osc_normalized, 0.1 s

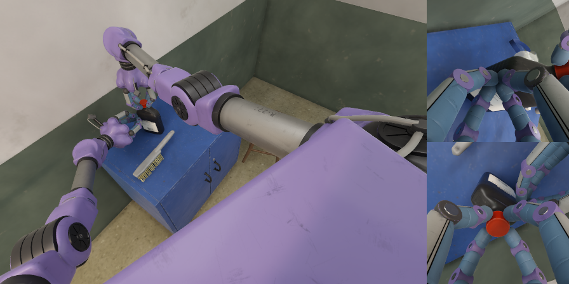R 784 -171 199, 1 0 -100, 87 49 1, 29, tips 0 -24 179, 24 0 178, 0 24 179, -25 0 179. L 797 -112 113, 55 -76 -34, 34 -17 93, 7, tips 0 12 179, 10 -1 178, 0 -15 180, -10 -2 178. Camera 79 -41 839, 47 -33 -82, -57 -82 0

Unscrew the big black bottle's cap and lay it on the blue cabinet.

[0.000, 0.000, 0.000, -0.002, -0.002, 0.261, 0.86, 0.000, 0.000, 0.000, 0.000, 0.000, 0.000, 0.000, 0.000, 0.000, 0.000, 0.000, 0.000, 0.007, -0.004, 0.000, 0.000, 0.000, 0.000, 1.00, 0.000, 0.000, 0.000, 0.000, 0.000, 0.000, 0.000, 0.000, 0.000, 0.000, 0.000, 0.000]
